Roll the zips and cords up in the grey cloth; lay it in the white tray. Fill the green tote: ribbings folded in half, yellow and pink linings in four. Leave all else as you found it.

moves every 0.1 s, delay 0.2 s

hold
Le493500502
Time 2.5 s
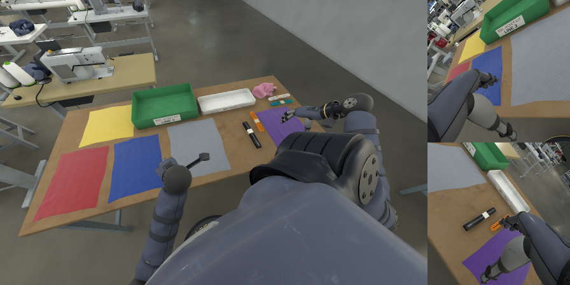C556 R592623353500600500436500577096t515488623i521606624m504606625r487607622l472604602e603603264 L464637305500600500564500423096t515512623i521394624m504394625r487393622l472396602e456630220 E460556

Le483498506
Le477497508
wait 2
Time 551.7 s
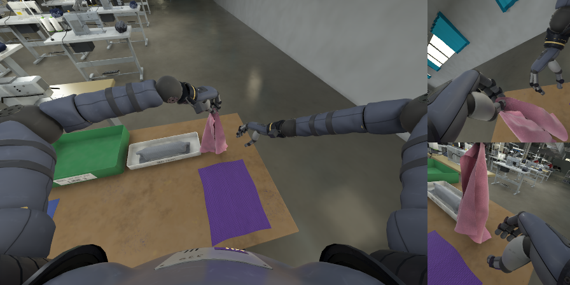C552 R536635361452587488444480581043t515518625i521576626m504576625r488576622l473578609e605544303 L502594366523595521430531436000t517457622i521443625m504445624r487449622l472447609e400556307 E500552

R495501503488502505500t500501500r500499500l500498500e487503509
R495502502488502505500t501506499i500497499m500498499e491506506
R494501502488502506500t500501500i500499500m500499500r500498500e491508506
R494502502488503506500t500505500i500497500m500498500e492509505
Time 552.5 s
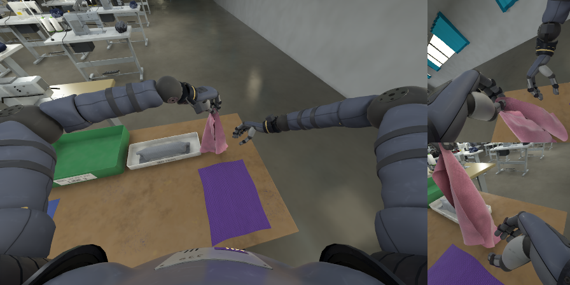C552 R531637362437568462452504588035t515522624i521572625m504573625r488573622l473575609e597550309 L502594366523595521430531436000t517457622i521443625m504445624r487449622l472447609e400557307 E500552

R495503501492503504500t500499500m499500500e497512502
R496503500494503503500m500499500e498508501
R497502500495502502500e500506499
hold
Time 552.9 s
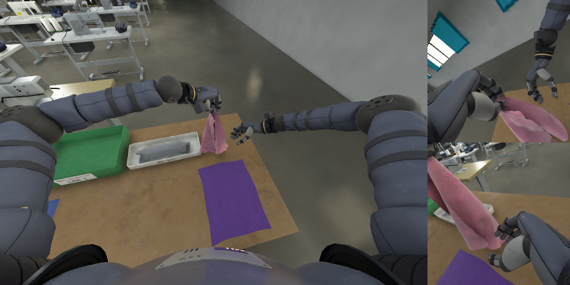C552 R528638362432559457455512589035t515522624i521571625m504572625r488572622l473575609e596554309 L502594366523595521430531436000t517457622i521443625m504445624r487449622l472447609e400557306 E500552

hold
hold
hold
R500500500500500501500
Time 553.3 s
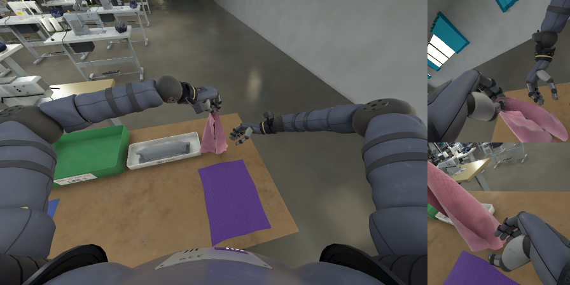C552 R528638363431557456456514589034t515522624i521571625m504572625r488572622l473575609e596555309 L502594366523595521430531436000t517457622i521443625m504445624r487449622l472447609e400557307 E500552

R498501499
R493504496500500500500
R489505494
R489505494e501506499
R489504494e503508498
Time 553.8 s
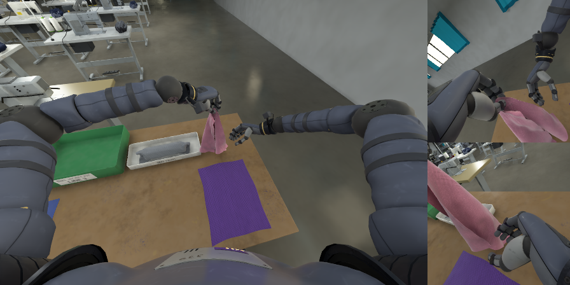C552 R526639362430557456456514589034t515522624i521571625m504572625r488572622l473575609e595556309 L502594366523595521430531436000t517457622i521443625m504445624r487449622l472447609e400557307 E500552

R490504494e503508498
R489503494e501505499
R489503494e501506499
R489502493
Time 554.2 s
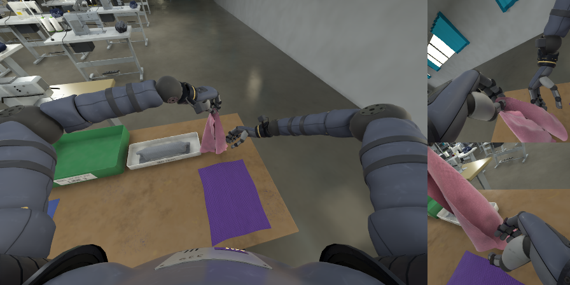C552 R521641359430557456456514589034t515522624i521571625m504572625r488572622l473575609e596559309 L502594366523595521430531436000t517457622i521443625m504445624r487449622l472447609e400557307 E500552

R490502494
R493501496
hold
hold
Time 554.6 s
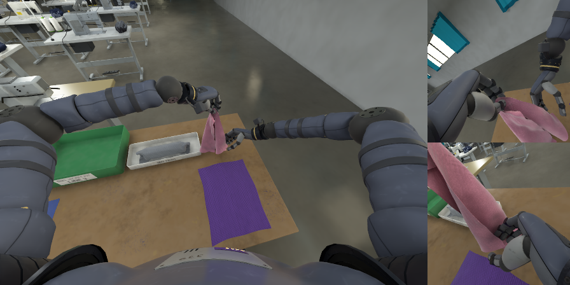C552 R517642357430557456456514589034t515522624i521571625m504572625r488572622l473575609e596560309 L502594366523595521430531436000t517457622i521443625m504445624r487449622l472447609e400557307 E500552

R500500500
hold
hold
hold
